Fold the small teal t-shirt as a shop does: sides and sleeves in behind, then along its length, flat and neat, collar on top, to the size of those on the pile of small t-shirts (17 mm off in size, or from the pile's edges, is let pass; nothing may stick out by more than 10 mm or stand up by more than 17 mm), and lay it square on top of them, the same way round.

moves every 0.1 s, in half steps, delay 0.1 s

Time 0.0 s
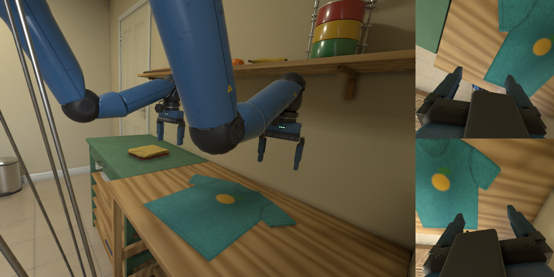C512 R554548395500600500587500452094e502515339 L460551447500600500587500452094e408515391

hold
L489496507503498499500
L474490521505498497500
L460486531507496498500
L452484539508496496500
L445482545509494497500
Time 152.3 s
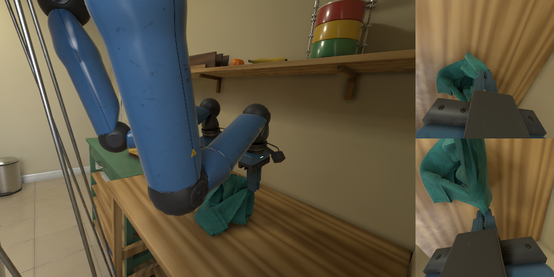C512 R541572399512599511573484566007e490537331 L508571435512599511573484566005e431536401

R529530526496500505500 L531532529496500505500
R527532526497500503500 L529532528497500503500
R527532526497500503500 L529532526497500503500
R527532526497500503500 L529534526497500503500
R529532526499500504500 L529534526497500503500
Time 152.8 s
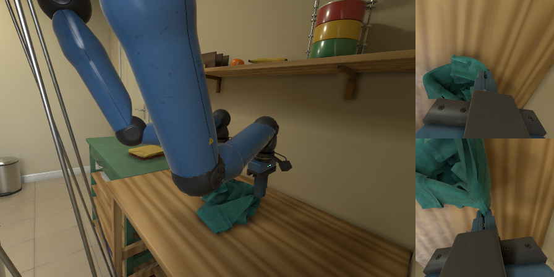C512 R549581406507600506574490567007e498533340 L517581443508599507574490567005e441531407

R529534526499500504500 L527536526497500503500
R528534524497500503500 L527536526497500503500
R524532523497500503500 L524532523
R523530520 L523530520497500501500
R520524517497500501500 L520526517
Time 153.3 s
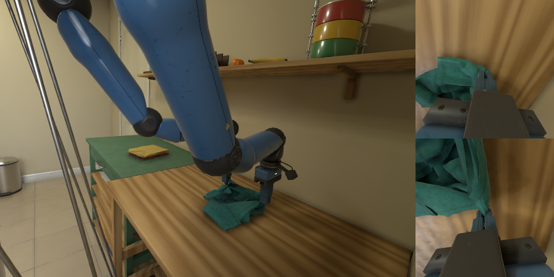C512 R556591413504600504574495567007e506526349 L524591450504600504574494567005e451524413

R516520516 L516520516499500502500
R515516513499500502500 L515516513499500502500
R511514510 L513514513499500502500
R510512509 L511512510
R508512507499500502500 L510510508497500501500
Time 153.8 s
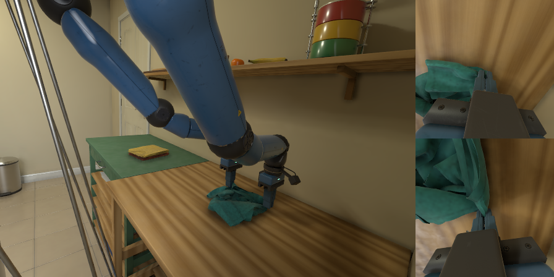C512 R561596417502600502574497567007e511520355 L528597454502600502574497567005e459516418

R506508506 L506508506
R505506504 L504504506
R503504503
R502502501
hold
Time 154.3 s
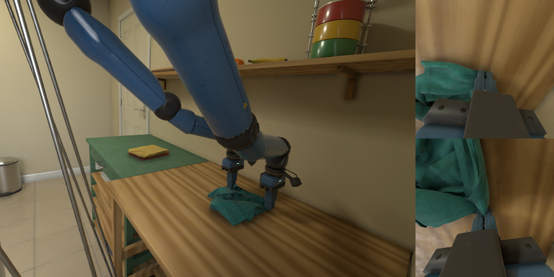C512 R562598418501600502574498567007e513517357 L530598455502600501574498567005e462512420

R501502498498500499500
hold
hold
hold
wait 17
R500502500500500500511 L502500501500500500513
